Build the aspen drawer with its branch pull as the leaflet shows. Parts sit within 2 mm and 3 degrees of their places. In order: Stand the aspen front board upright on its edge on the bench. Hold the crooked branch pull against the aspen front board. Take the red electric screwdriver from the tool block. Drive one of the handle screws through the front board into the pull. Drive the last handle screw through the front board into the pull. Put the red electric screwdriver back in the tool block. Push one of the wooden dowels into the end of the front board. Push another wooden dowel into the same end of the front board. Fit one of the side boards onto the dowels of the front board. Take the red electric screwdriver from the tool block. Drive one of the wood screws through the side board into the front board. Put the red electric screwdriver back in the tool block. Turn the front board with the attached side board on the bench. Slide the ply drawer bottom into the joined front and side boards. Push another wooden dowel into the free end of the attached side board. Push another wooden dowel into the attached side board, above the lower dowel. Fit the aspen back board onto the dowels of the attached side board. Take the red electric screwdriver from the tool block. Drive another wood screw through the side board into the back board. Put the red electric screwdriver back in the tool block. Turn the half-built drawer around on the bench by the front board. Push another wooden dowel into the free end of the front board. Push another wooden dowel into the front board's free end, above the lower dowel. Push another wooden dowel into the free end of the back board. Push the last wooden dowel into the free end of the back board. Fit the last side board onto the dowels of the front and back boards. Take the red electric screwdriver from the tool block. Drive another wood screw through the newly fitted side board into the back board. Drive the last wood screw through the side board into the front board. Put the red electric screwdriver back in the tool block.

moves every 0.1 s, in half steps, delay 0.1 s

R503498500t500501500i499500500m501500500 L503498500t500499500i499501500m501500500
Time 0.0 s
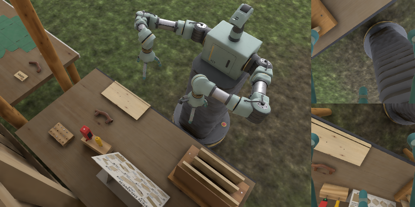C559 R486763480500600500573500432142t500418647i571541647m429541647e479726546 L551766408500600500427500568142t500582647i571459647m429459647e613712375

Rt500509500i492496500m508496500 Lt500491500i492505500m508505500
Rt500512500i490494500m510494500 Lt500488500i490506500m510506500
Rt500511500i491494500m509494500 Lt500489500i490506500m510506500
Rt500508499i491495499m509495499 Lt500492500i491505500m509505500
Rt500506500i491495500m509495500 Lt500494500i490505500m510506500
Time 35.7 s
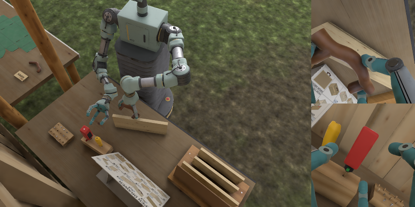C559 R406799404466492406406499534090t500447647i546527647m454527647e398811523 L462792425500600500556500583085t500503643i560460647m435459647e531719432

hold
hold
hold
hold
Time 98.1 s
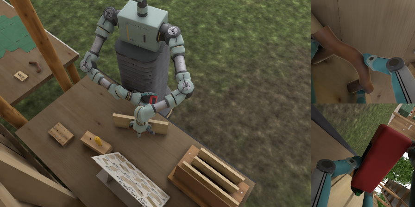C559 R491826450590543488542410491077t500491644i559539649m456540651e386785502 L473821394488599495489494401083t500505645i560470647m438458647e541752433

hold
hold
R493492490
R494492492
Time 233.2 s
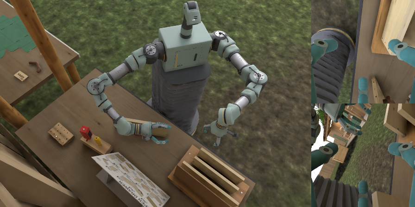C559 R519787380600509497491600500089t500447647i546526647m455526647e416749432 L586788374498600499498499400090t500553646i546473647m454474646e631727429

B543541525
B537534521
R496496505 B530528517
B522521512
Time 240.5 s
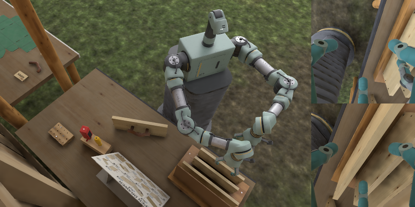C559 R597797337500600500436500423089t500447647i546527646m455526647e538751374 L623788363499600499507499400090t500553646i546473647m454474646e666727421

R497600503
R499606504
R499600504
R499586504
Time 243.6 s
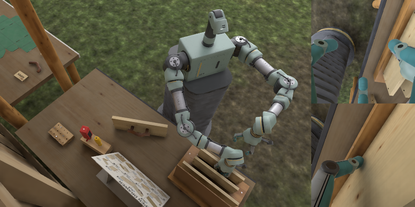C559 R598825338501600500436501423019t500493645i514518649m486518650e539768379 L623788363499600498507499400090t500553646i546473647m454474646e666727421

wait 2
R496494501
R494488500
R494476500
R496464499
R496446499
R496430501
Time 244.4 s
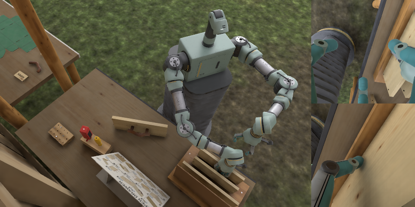C559 R597823338501600501436501423020t500493645i515518649m485518649e539767379 L623788363499600499507499400090t500553646i546473647m454474646e666727421

R493414502
R491402507499500504500e498452487
R485386518498500506500
R479372533498502510500
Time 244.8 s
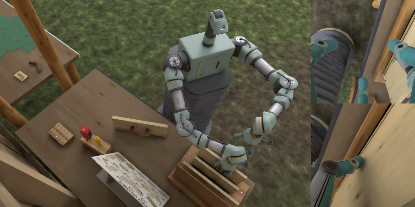C559 R597813338500600500436500423020t500494645i515518649m485518649e537761377 L623788363499600499507499400090t500553646i546473647m454474646e666727421

R476356542500502513500e479384475
R477344545502502513500e480346478
R489338536502502507500e490334488 Le495504496
R502342524503502499500e499350497
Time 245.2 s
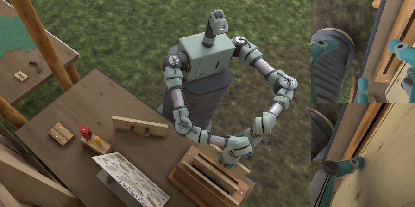C559 R594794343496600499436497423020t500494645i515518649m485518649e534747373 L623788363499600499507499400090t500553646i546473647m454474646e666727421

R511366510503502492500e507390505
R516396504502500490500e512428507
R513434500501500492500e511462506
Re511480504
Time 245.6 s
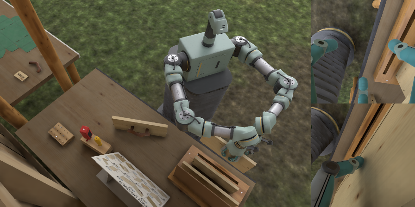C559 R595774345497600500435498424020t500494645i515518649m485518649e533727373 L623788363499600499507499400090t500553646i546473647m454474646e666727421

hold
hold
hold
R499494504
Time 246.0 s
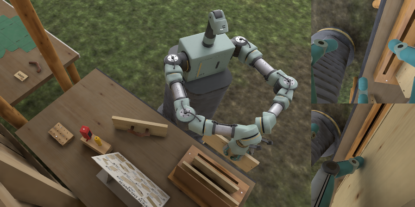C559 R596770345499600500436500424020t500494645i515518649m485518649e533725373 L623788363499600499507499400090t500553646i546473647m454474646e666728421

hold
B499499496
B496498487
B493497476
B490496466
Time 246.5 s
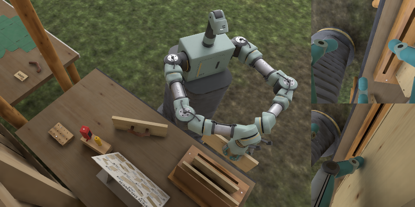C559 R594770345499600501435500424020t500494645i515518649m485518649e531724374 L621788363498600499505499400090t500553646i546473647m454474646e665727420

B487495458
B484494449
B482494441
B480493433
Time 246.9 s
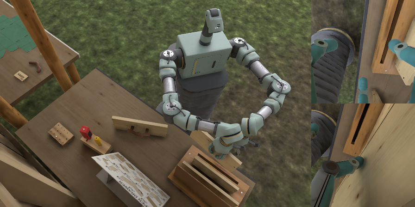C559 R574770347499600501427500432020t500494645i515518649m485518649e514724383 L603788362498600499494499400090t500553646i546473647m454474646e653727414

B478492427
B476491421
B475491417
B474491414
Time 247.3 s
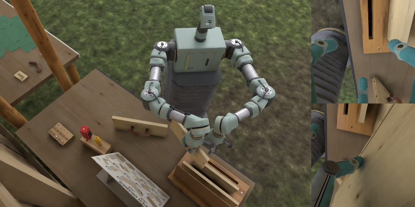C559 R540770356500600501415500448020t500494645i515518649m485518649e488724403 L571788365498600499475499403090t500553646i546473647m454474646e630727406

B473491412
B472491411
B473491411
B474491413
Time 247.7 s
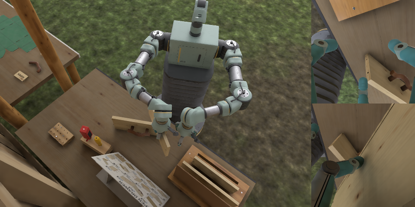C559 R501770376500600501405500470020t500494645i515518649m485518649e462724434 L533788377498600500452499412090t500553646i546473647m454474646e601727402

B475491416
B475491420
B477492425
B479493431
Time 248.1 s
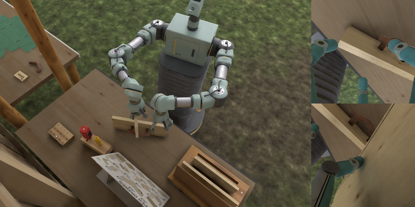C559 R469770404500600501400500493020t500494645i515518649m485518649e445724469 L501788397498600500433499426090t500553646i546473647m454474646e573727406

B482493438
B484494446
B486495455
B489496464
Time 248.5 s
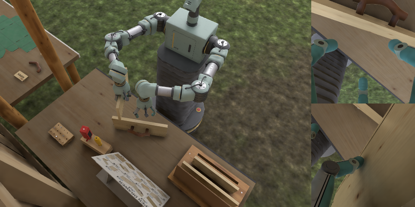C559 R450769429500600500401500511020t500494645i515518649m485518649e438724497 L480788417498600500421499439090t500553646i546473647m454474646e552727413

B492496474
B495498484
B498499493
hold
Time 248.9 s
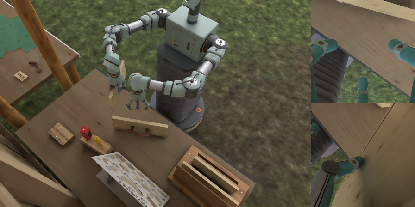C559 R443770442500600500402500519020t500494645i515518649m485518649e437725510 L472788427498600500416499445090t500553646i546473647m454474646e544728418

hold
hold
hold
hold
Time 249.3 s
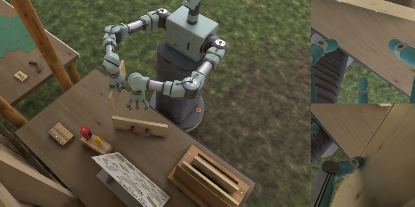C559 R443770442500600501402500519020t500494645i515518649m485518649e437725511 L472788427498600501416499446090t500553646i546473647m454474646e543728418

hold
hold
hold
R494512502 L512500492500492500500
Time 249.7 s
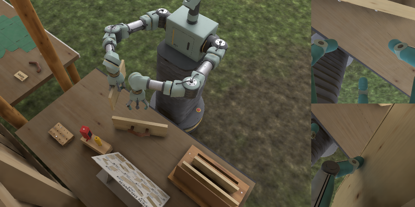C559 R443769442500600501402500519020t500494645i515518649m485518649e436724511 L472788427498600500416499446090t500553646i546473647m454474646e543727417

R481530503500502503500 L524502482500484500500
R464564504500504503500 L542508463500468500500
R449594505500506506500 L559512449500454500500
R440620504 L573516434500442500500
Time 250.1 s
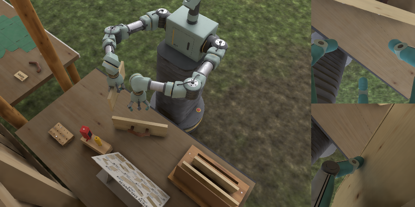C559 R440773442500600500402499520020t500494645i515518649m485518649e436727511 L474788425498600500420499440090t500553646i546473647m454474646e546728416

R439638503500500503500 L580518428499436498500
R446646502500496500500e509614495 L583518425499434498500
R453650501502494499500e519612491 L585520424500432497500
R466646500500494497500 L583520425502434499500
